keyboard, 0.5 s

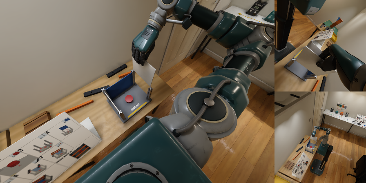R 26 321 324, -9 100 -4, -67 -9 -74, 0, tips 15 39 124, 21 53 126, 5 52 126, -13 51 121, -28 50 109. Base. Head -37 62. Camera 661, 0 89 46, 100 0 0

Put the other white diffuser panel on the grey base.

> d1 f12 s2 j1
